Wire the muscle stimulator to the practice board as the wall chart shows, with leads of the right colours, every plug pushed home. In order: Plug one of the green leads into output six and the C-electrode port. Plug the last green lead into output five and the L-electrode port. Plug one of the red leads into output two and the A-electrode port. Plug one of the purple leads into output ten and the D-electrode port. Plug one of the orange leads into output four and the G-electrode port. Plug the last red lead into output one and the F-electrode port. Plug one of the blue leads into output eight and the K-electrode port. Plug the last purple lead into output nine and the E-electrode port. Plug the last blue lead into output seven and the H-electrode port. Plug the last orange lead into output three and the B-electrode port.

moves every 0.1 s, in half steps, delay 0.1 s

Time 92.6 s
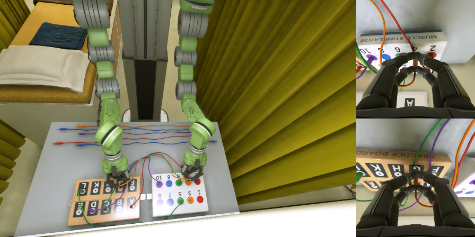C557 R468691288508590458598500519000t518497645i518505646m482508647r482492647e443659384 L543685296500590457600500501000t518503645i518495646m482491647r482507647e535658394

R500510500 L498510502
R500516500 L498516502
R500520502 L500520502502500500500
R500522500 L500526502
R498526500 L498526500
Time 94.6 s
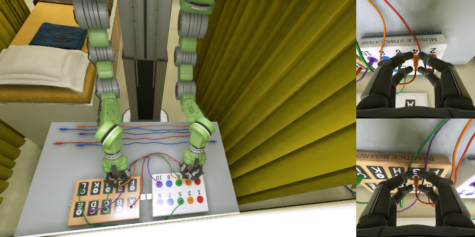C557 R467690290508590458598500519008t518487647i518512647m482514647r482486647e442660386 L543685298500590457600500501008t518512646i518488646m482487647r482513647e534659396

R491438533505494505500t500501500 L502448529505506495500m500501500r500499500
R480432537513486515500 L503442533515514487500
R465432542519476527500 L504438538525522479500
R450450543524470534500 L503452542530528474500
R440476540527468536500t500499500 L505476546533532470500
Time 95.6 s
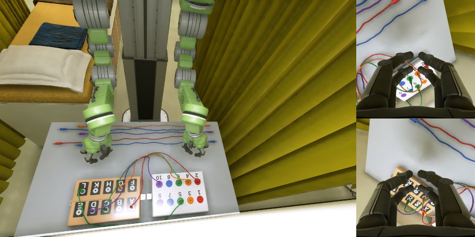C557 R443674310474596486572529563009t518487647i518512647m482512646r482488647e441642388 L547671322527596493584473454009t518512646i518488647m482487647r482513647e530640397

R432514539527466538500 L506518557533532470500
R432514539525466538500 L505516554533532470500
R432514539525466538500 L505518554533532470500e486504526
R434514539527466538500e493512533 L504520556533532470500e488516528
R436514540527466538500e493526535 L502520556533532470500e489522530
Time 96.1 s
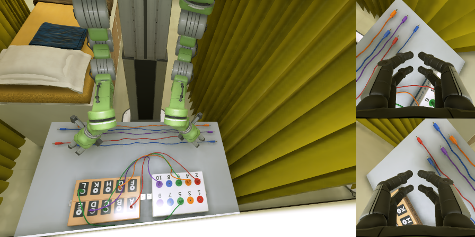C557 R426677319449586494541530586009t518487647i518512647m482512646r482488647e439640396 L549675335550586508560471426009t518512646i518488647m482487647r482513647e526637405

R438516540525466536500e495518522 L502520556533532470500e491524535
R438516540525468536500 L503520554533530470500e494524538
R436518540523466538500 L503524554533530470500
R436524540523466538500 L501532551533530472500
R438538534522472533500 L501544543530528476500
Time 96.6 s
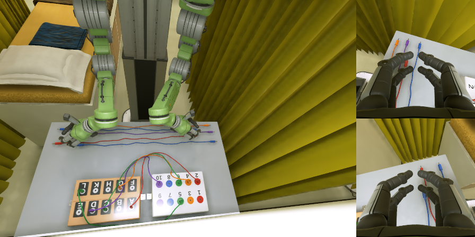C557 R408680329425565492503515599009t518487647i518512647m482512646r482488647e435646409 L550680350575565512528485405009t518512646i518488647m482487647r482513647e525643416

R439552526519478527500 L499556533523522478500
R452556514511486517500 L501554516513514486500
R471548504505492507500 L501546506507506495500
R484534501 L500530502
R492518500 L500516502500500500500
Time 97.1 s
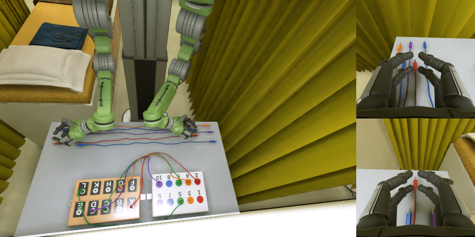C557 R393693334415550485483500598009t518487647i518512647m482512646r482488647e433652419 L551693357586550509510500401009t518512646i518488647m482487647r482513647e525650422

R497508503 L500506502
L501502504
hold
R500498502
R500498500500500502500
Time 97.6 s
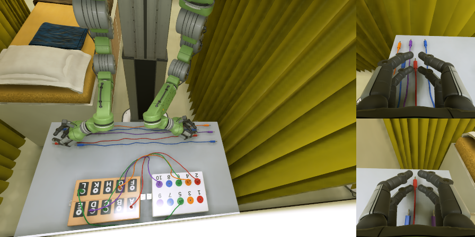C557 R392695335415550485483500598009t518487647i518512647m482512646r482488647e432653419 L551695357586550509510500401009t518512646i518488647m482487647r482513647e525651422

hold
hold
R498520500500504500500 L502520500500496500500
R495540495500506500500 L506540499500492500500
R491540494 L510538500
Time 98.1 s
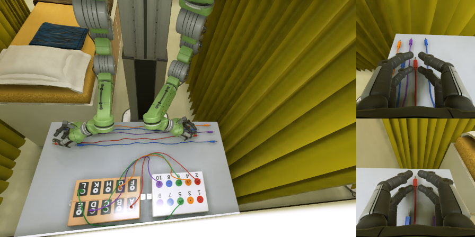C557 R392698334414550487485500599009t518487647i518512647m482512646r482488647e433654418 L551698357586550511512500401009t518512646i518488647m482487647r482513647e525652421

R490530498 L510528502
R489518502 L509520504
R491510502 L509512504
R493506503 L507506504
R493506503 L505504503
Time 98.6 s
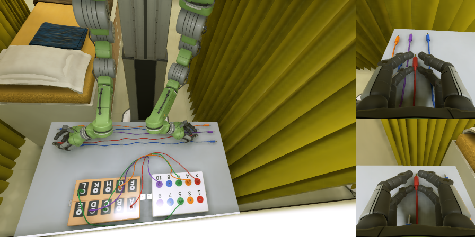C557 R390704333414549487485500599009t518487647i518512647m482512646r482488646e433656415 L553704357586550512514500401009t518512646i518488647m482488647r482513646e525655420

Rm500501501
hold
Rt500503500i500497500m500499501r500501501 Lt500498500i500503500m500502500r500498500
Rt500506500i500495500m500496501r500504501 Lt500495500i500505500m500504500r500496500
Ri500495500
Rt500506500i500495500m500495500r500505500 Lt500495500i500505500m500505500r500495500
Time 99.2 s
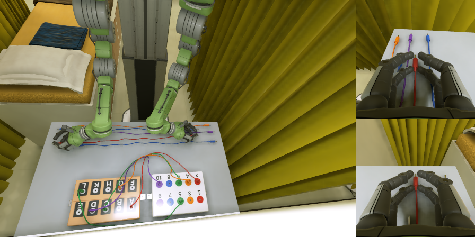C557 R389704333414550487485500599004t518490647i518510647m482511647r482489647e433657415 L554704357586550512514500401005t518511646i518490647m482489646r482512646e525655420

Rt500504498i500494497m500493497r500507497 L502504502t500495500i500505500m500501500r500499500
Rt500505497i500492496m500490495r500510495 Lt500495497i500508496m500509496r500491496
R498506502t500502498i500496498m500494497r500506497 L502502502t500496497
R500502502t500506497i500491496m500489495r500511495 L502498502t500497498i500506497m500507498r500493498
R500496502t500507497i500490496m500488495r500512495 L502492502t500493498i500510496m500511496r500489496
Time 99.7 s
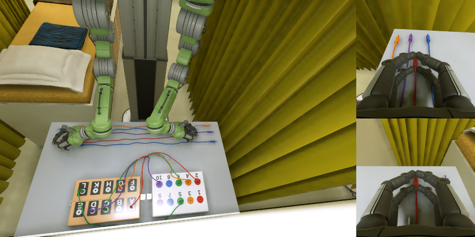C557 R389704333414550487485500599000t518494646i518506646m482509646r482491647e433657415 L554704357586550512514500401000t518506646i518494646m482491646r482509646e525655420

R500486502t500508497i500489495m500486495r500513495 L500482502t500492497i500511495m500513495r500487495
R502474502t500509497i500488495m500485494r500515494 L498474502t500491496i500512494m500514494r500486494
R507466506t500509496i500487494m500484493r500516493e501496506 L493468503t500491496i500514494m500515494r500485494
R511464506t500510495i500485493m500483492r500517492e501498506 L491464502t500490496i500515493m500516493r500484493
R511466504t500511494i500483492m500482491r500519491 L490466500t500489495i500516492m500517492r500483492
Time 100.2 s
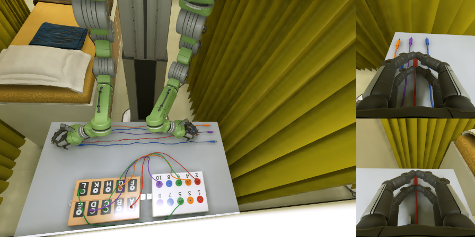C557 R390699333414550487485500599000t518495646i518506646m482508647r482492647e433656416 L553699357586550512513500401000t518505646i518494646m482492647r482508647e525653421

R510472502t500512494i500482491m500480490r500520490 L490474500i500517491m500518491r500482491
R508484502t500513493i500481490m500479489r500521489 L494486501t500488494i500519490m500520490r500480490
Ri500480489m500478488r500522488 L498494502t500487493i500520489m500521489r500479489
Rt500514492i500479488m500477487r500523487 L500498502t500486492i500521488m500522488r500478488
Rt500515492i500477488m500476487r500525487 Lt500485492i500522488m500523487r500477487
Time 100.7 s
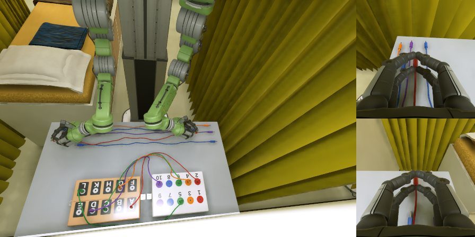C557 R392694333414550487485500599000t518495646i518506646m482508647r482492647e433655417 L551693356586550512513500401000t518505646i518495646m482492647r482508647e525650420

R502498500498500498500t500516492i500476487m500474486r500526486 L500498500t500485492i500523487m500524487r500476487
R509488496497504495500t500516491i500475486m500473485r500527485 L501488494495496503500t500484491i500525486m500526486r500475486
R521476490492510490500t500517491i500474485m500472484r500528484 L503474486489492506500t500483491i500526485m500527485r500473485
R537460481486520479500t500518490i500473484m500471483r500529483 L505454475475484511500t500482490i500527484m500528484r500472484
R548448475480528471500t500519489i500472483m500470482r500530482 L507442469464476517500i500528484m500529483r500471483
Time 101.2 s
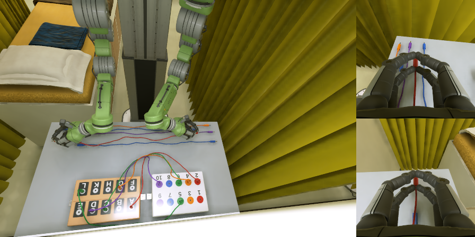C557 R394691332416553489489503599000t518495646i518505646m482508647r482492647e433654415 L552690355584552512516496401000t518505646i518495646m482492647r482508647e524649419

R553446472475530466500t500520489i500471482m500469481r500531481 L507440465459472522500t500481489i500529482m500530482r500470482
R552452474475532464500t500521488i500470481m500468480r500532480 L507446465459470522500t500480488i500530481m500531481r500469481
R554458475475532464500t500521487i500469480m500467479r500533479 L506452462459468522500t500479488i500531480m500532480r500468480
R554466475475532464500t500522486i500468478m500466477r500534477 L505456458459468522500t500479487i500532479m500533479r500467479
R557472473475532464500t500523485i500467477m500465476r500535476 L504462454459468522500t500478486i500533478m500534477r500466477
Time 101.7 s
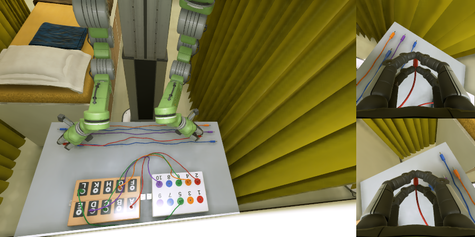C557 R410679324436576496524525594000t518496646i518505646m482508647r482492647e436646402 L553676344568573509548466419000t518505646i518495646m482492647r482508647e525644413

R557474473477532464500m500464475r500536475 L504466452461466522500t500477486i500534477m500535477r500465477
R559476474477532464500t500524484i500465475m500463474r500537474 L504468452461466522500t500476485i500534476m500536475r500464475e508486463
R559478474475532466500t500525484i500464474m500462473r500538473 L504468452461466522500i500535474m500537474r500463474e511480470
R559478474475530466500i500463473m500461472r500539472 L502470453461466522500t500475484i500536474m500538473r500462473
R559478474476530466500t500526483i500463472m500460471r500540471e502492482 L502470451462464525500t500474483i500537473m500539472r500461472e513492466
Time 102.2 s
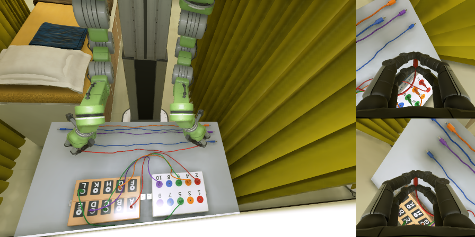C557 R426673316462592492559531574000t518496645i518505646m482508647r482492647e437642393 L554668329550587498577455454000t518504646i518495646m482492647r482508647e527641403

R559478474476530466500t500527482i500462471m500459470r500541470e502486488 L502470451462464525500i500538472m500540471r500460471e513488470
R561480474476530466500t500527481i500461470m500458468r500541468 L500472451464464525500t500473482i500539471m500540470r500460470
R561482474476530466500t500528481i500460469m500457467r500542467 L501478449464464527500t500472481i500540469m500541468r500459468
R561482474476530466500t500528480i500459468m500457466r500543466 L501480447464464527500t500472480i500540468m500542467r500458467
R561484474476528466500t500529480i500459467m500456465r500544465 L500488445466466527500t500471479i500541467m500543466r500457466
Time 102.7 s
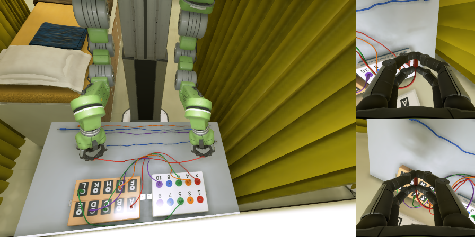C557 R442668309485597480583524551000t518496645i518505646m482508647r482492647e438642389 L553661316533593484594466494000t518504646i518495646m482492647r482508647e531640394

R563486473476528468500t500530479i500458466m500455464r500545464 L500492441466466527500i500542466m500544465r500456465
R570488468478528469500t500530478i500457464m500454462r500545462 L500496433467464530500t500470479i500543465m500544464r500456464
R582492462480526471500t500531477i500456463m500454461r500546461 L500500424469468528500t500470478i500543464m500545463r500455463
R589496456486518481500i500456462m500453460r500547460 L504502415479480520500t500469477i500544462m500546461r500454461
R592498452490510488500t500532476i500455461m500453459r500547459 L505500411488490510500i500545461m500546460r500454460
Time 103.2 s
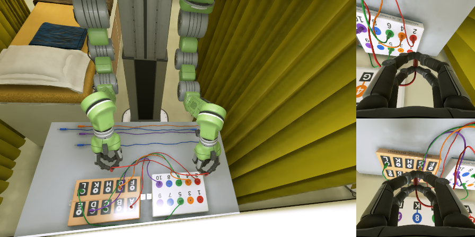C557 R461665300504592462597505524000t518496645i518505646m482508647r482492647e442651385 L553660298517592464595494531000t518504645i518495646m482492647r482508647e535646383

R576500461t500533475i500455459m500452457r500548457 L504500425t500468476i500545460m500547459r500453459
R555500473t500533474i500454458m500451456r500548456 L501500447t500467475i500546459m500548458r500452458
R532500484t500534474i500453457m500451455r500549455 L498498469t500467474i500547457m500548456r500452456
R516498493t500534473i500453456m500450454r500550454 L497498487t500466473i500547456m500549455r500451455
Rt500535472i500452454m500450452r500550452 L498498498i500548455m500549454r500451454
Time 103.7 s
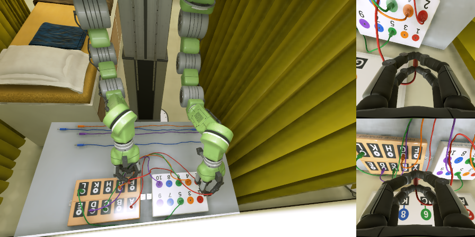C557 R480666289507590458598501519000t518497645i518505646m482508647r482492647e450649377 L554660279515591461593500536000t518504645i518495646m482492647r482508647e537640372

Rm500449452 Lt500465472i500548454m500550453r500450453
R500498502 L500500502i500549453m500550452r500450452
hold
hold
hold
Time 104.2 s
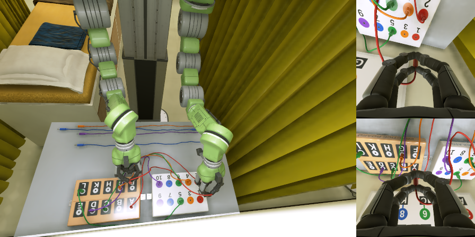C557 R481665289508590458598501519000t518497645i518505646m482508647r482492647e451649377 L554661278515590460593500536000t518503645i518495646m482492647r482508647e537640371

hold
hold
hold
L498498502
L498496502
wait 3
R498516502500502498500 L499516504
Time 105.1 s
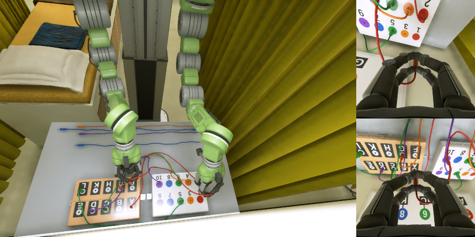C557 R481665289508590458598501519000t518497645i518505646m482508647r482492647e451649377 L554660278515590460593500536000t518503645i518495646m482492647r482508647e537640371

R498534502 L500534502500500502500
R498550502 L500550502
R498558502 L500556502
R498562502 L500560502500500500500
R500558502 L500560502
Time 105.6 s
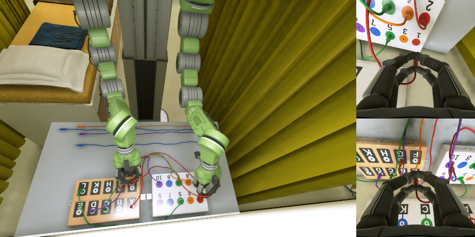C557 R480674289508590458598500518000t518497645i518505646m482508647r482492647e450653379 L554669278514591460593501536000t518503645i518495646m482492647r482508647e537645374

R499550504 L497552503
R499540504 L499538504
R499526504 L499522504
R497516503 L499516504
R498510502 L498510502
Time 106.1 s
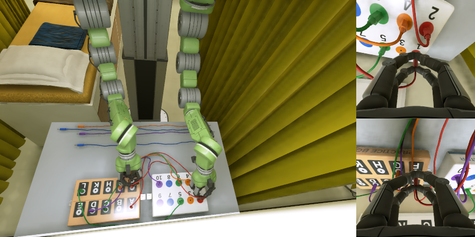C557 R481688289508590458598500518000t518497645i518505646m482508647r482492647e448658383 L554683279514591460593501536000t518503645i518495646m482492647r482508647e536650377

R498508502 L498508502
R500508502 L500506502
R500508502 L500506502
hold
hold
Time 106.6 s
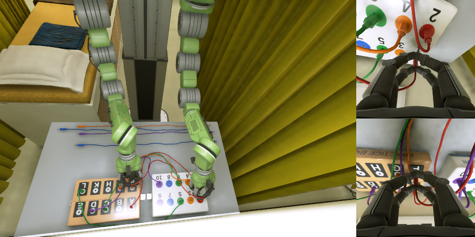C557 R481690289508590458598500519000t518497645i518505646m482508647r482492647e448659383 L554685278514591460593501536000t518503645i518495646m482492647r482508647e536650377

R498502502 L498502502
hold
R498504502 L500504502
R498508502 L500510502
R498516500 L498516502
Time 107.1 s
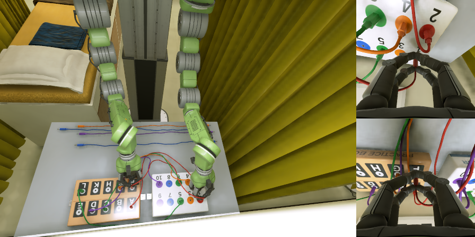C557 R480691289508590457598500519000t518497645i518505646m482508647r482492647e448659383 L554685278514590460593501536000t518503645i518495646m482492647r482508647e536651377

R498520500 L498520502
R498522500 L498522500
R498526500 L498528500
R498532500 L498532500
R498530498 L498538500
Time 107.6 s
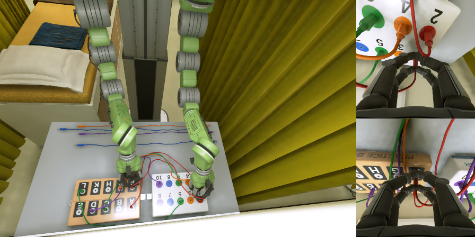C557 R480693289508590457598500519000t518497645i518505646m482508647r482492647e448660384 L554687278515590458593501536000t518503645i518495646m482492647r482508647e536651378

R498536498 L498538498
R498538498
L498536498
hold
hold
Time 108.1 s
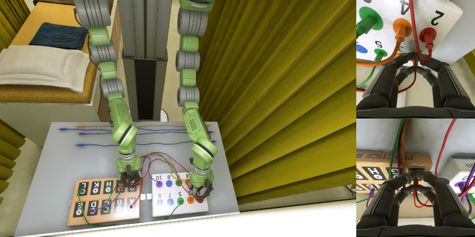C557 R481693289509588454598500519000t518497645i518505646m482508647r482492647e447661384 L554688278515589457593501536000t518503645i518495646m482492647r482508647e536652378

R498526498t500532476i500455460m500452458r500548458 L498524500t500468475i500546459m500547458r500452458
R498516500t500518488i500471480m500468479r500531479 L498514500t500482488i500529480m500531479r500468479
R498508500t500498499i500497497m500494496r500506496 L498506502t500501499i500503497m500506496r500494496
R498500500t500491502i500507501m500504500r500495500 L497500503t500509502i500493501m500495500r500504500
R497496503m500505500r500494500 L497496505r500505500
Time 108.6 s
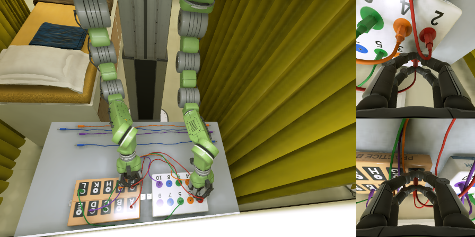C557 R481693289508590456598500519000t518494645i518506645m482509646r482492646e448660384 L554688278515590459593501536000t518506645i518494645m482492646r482509646e536652378

R496490507t500495501m500505501r500494501 L496488509m500494501r500505501
R496476518r500495501 L494474517m500497501
R495462525m500501500 L491460523m500499500r500501500
R494450529502498502500r500499500 L490448529502502498500i500499500
R491442531505494507500m500499500r500501500 L491438531507508495500m500501500r500499500
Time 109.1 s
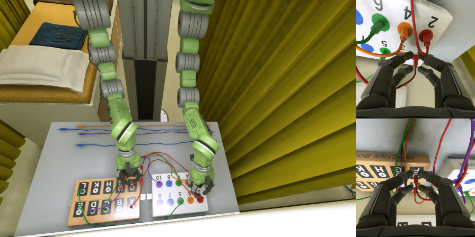C557 R480688293508590458598500519008t518488646i518512647m482513647r482486647e447660385 L553683282514591460594501535008t518513647i518488647m482487647r482513647e536652379

R485436534513486515500r500502500e507458487 L496434538519518490500e500486492
R476438536519478525500 L500434547528526483500
R468454536522474529500 L508448551533532478500
R462476535524472532500 L517470557536536477500
R454492535524470532500 L522482560537536479500
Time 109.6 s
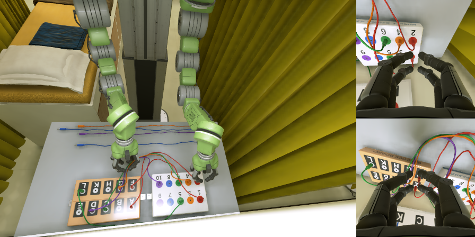C557 R473674302497596471592514536008t518488646i518512647m482513647r482487647e449650383 L553668294520595475598483513009t518513647i518488647m482488647r482512647e535646377

R449502536525470534500 L524490562537534479500
R447506536525472534500 L524496562538534477500
R448508534524472532500 L524500560538536477500
R448510534524470532500 L522504560536536477500
R448510534524470532500 L520510559536536477500
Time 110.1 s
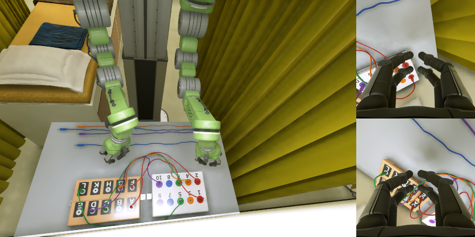C557 R459675311473596488572528564008t518488646i518512647m482513647r482487647e448640385 L560666310534594498590466473009t518513647i518488647m482488647r482512647e534638382

R448510534524472534500 L518516559536536477500
R450510534522472533500 L517522557536534477500
R452510535522470531500 L513524556536534477500
R452510535524470532500 L513524556536534477500
R452512535524472534500 L513524556536534477500
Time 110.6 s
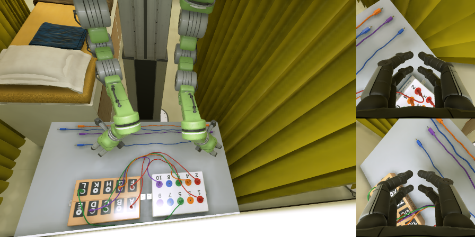C557 R446677319450587496545529584008t518488646i518512647m482512647r482487647e446636391 L565670324553584511570464438009t518513647i518488647m482488647r482512647e530638392

R452512533522472533500e495512523 L513524554535534479500
R452512533522472531500e492526527 L511526553535534479500
R454514535524472532500e489534530 L511528555535534479500
R454518535524472532500e487536534 L511530555535536479500e495510560
R452522533522472531500 L513534554533534478500e499510563
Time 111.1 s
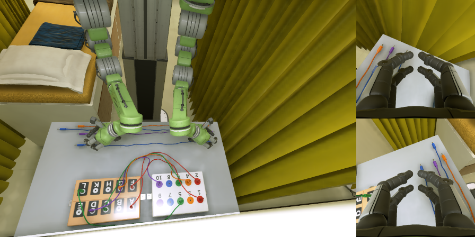C557 R432681329426567496510516598008t518488646i518512647m482512647r482487647e444640399 L569678340574565515535481408009t518513647i518488647m482488647r482512647e528644406

R451536528520474529500 L519546547531532480500e500518557
R452552523517478526500e490522520 L524560540526526483500e504532548
R461552512511486517500e487530522 L523560525517516489500e503518523
R472546504505492507500 L520550512508508493500
R484532501 L515534505
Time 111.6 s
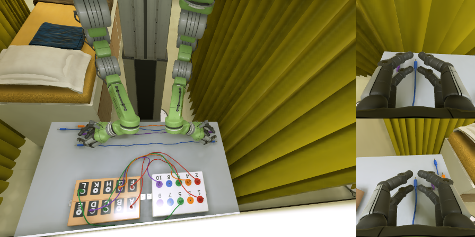C557 R420691334414551490489501599008t518488646i518512647m482512647r482487647e440648408 L575691350586551509511499401009t518513647i518488647m482488647r482512647e528649420

R492518500 L509518504
R498506502500500500500
R500500502 L500500502
L500500502
hold
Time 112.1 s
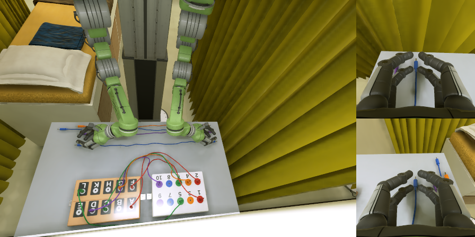C557 R418695334414550490488500599008t518488646i518512647m482512647r482487647e439651409 L577695350586550509510500401009t518513647i518488647m482488647r482512647e529650420

R500500502
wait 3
R496520501500502500500 L502520500
R492540498 L504540499500502500500
R490540498500502500500 L508540500
R490530498 L510528502
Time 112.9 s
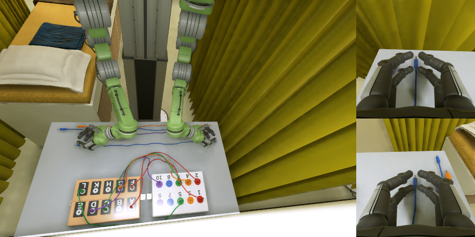C557 R417699333414550491489500599008t518488646i518512647m482512647r482487647e439653408 L577699350586550509510500400009t518513647i518488647m482488647r482512647e529652420

R490520500 L510518502
R489512502 L509512504
R491506504 L507506504
R491506504 L503502503
hold
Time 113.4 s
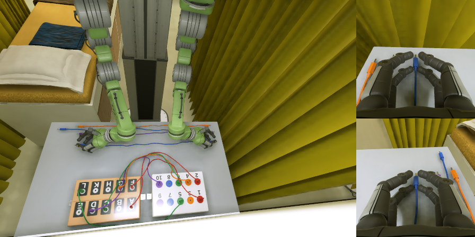C557 R415704333414550491490500599008t518488646i518512647m482511646r482488646e439655407 L580704350586550508510500400009t518513647i518488647m482489646r482512646e529654419

L502502500m500498501
Rt500502500i500497500m500499501r500501501 Lt500496500i500503500m500502501r500498501
Rt500504500i500495500m500496501r500504501 Lt500494500i500505500m500504500r500496500
Rt500504500i500495500 Li500505500m500505500r500495500
Rt500504500i500495500m500495500r500505500 Lt500495500i500506500m500506500r500494500
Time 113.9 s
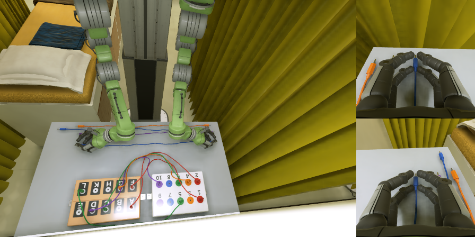C557 R415704333414550491489501599003t518490646i518509647m482511647r482490647e439655407 L580704350586550508509500400002t518508647i518490647m482490647r482511647e529654419

Rt500504500i500496500m500500499r500501499 Lt500496498i500506497m500507497r500493497
Rt500501500i500499500m500497499r500503499 Lt500495497i500508496m500509496r500491496
R497506503t500505497i500491495m500489495r500511495 Lt500498498i500504498m500506497r500495497
R497502503i500491495m500489496 L500498502t500492497i500510496m500512495r500488495
R497496503t500503499i500495498m500492498r500508498 L500492502i500511496m500513495r500487495
R500486502t500506498i500491496m500488496r500512495 L498482502t500491497i500512495m500514494r500486494
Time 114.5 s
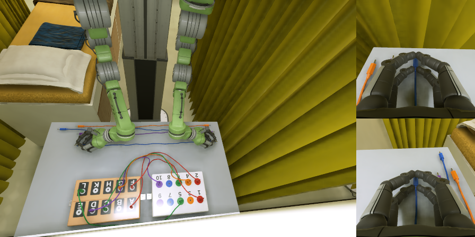C557 R414704333414550491489500599000t518493646i518505646m482509646r482491647e439655407 L580704350586550508510500400000t518505646i518494646m482491647r482509647e529654419

R502474502t500507497i500490495m500487494r500514494 L495474503t500490495i500514493m500515493r500485493
R505466503t500508496i500488494m500486493r500515493 L493468503i500515492m500516492r500484492e499496504
R509462504t500508496i500487494m500485493r500516493 L489462502t500489495i500516492m500518492r500482492e498496502
R511466504t500509496i500486493m500484492r500517492 L489466502t500488494i500517491m500519491r500481491
R510472502t500510495i500484492m500483491r500518491 L490474500t500487493i500518490m500520490r500480490
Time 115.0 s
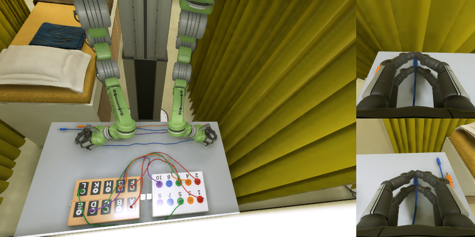C557 R416696333414550491489500599000t518494646i518505646m482508647r482492647e439652408 L579696350586550508509500400000t518505646i518494646m482492647r482508647e529653421

R506486501i500483492m500481491r500520491 L494484501t500486493i500520490m500521489r500479489
Rt500511495i500482491m500480490r500521490 Li500521489m500523488r500478488
Rt500512494i500481490m500479489r500522489 Lt500485492i500522488m500524487r500476487
Rt500513493i500480489m500477488r500523488 Lt500484491i500523487m500525486r500475486
Rt500514493i500479488m500476487r500524487 Lt500483491i500524486m500526485r500474485
Rt500515492i500478487m500475486r500525486 Lt500483490i500525485m500527484r500473484
Rt500516492i500477486m500474485r500526485 L500500500t500482489i500526484m500528483r500472483
Rt500516491i500476485m500473484r500528484 Lt500481489i500528483m500529482r500471482
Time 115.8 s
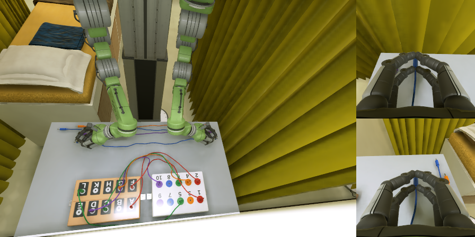C557 R417694333414550491490500599000t518494646i518504646m482508647r482492647e439650408 L578693350586550508510500400000t518504646i518494646m482492647r482508647e529652421

Rt500517490i500475484m500472483r500529483 Li500529482m500530481r500470481
Rt500518490i500474483m500470482r500530482 Lt500480488i500530481m500531480r500469480
Rt500519490i500473483r500531481 Lt500479487i500531480m500532479r500468479
Rt500519489i500472482m500468480r500532480 Lt500478487i500532479m500533478r500467478
R500492498497502497500t500520488i500471481m500467479r500533479 L497492497498498502500t500478486i500533478m500534477r500466477
R503482495493506492500t500521488i500470480m500466478r500534478 L491480492492492507500t500477485i500534477m500535476r500465476
R505470487487516483500t500522487i500469479m500465477r500535477 L483464484485484515500t500476485i500534476m500536475r500464475
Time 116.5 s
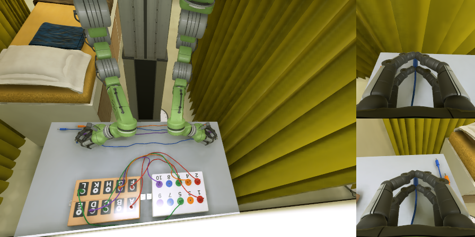C557 R417693333414551491491502600000t518494645i518504646m482508647r482492647e439650408 L577692349586551509511499401000t518504646i518494646m482492647r482508647e529651420

R507458479481524473500i500468477m500464476r500536475 L474450476475476523500t500476484i500535475m500537474r500463474
R509452475476530466500t500523486i500467477m500463475r500537475 L472442469469470528500t500475484i500536474m500538473r500462473
R507456477475532466500t500524485i500466475m500462474r500538473 L471446471469468528500t500474483i500537473m500539472r500461472
R509460477473532466500i500465474m500462472r500539472 L471452471467468528500i500538472m500540471r500460471
R509462477473532464500t500525484i500464473m500461472r500540471 L469456471467468530500t500473482i500539471m500541470r500459470
